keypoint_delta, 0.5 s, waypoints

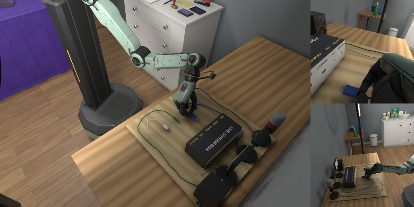R 177 777 580, 27 90 -33, -78 1 -63, 0, tips 22 44 129, 25 63 131, 8 53 79, -13 50 71. Camera 1577, 1 77 64, 100 -1 0

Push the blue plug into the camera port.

R514498444502502505495502500t502509495i502491494m500501497r499501496
